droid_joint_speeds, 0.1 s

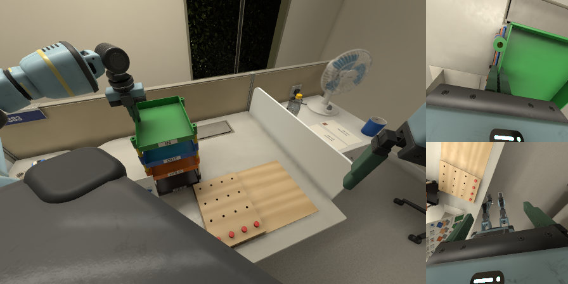R joints 113 29 -62 116 -69 115 -87, 347 -116 454, 0 0 -100, 0 -100 0, 110. L joints 132 84 -114 96 92 -92 -116, 401 551 297, 1 1 -100, 79 -61 0, 3. Torso joints 482. Base. Head 32 44. Camera 128 43 658, 61 38 -69, 53 -85 0

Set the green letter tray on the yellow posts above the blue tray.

[0.00, 0.01, 0.00, 0.00, 0.00, 0.00, -0.01, 0.00, -0.01, -0.04, -0.01, 0.01, -0.04, -0.04, 0.03, 0.86, -0.001, 0.000, 0.000, 0.00, 0.00, 0.00]
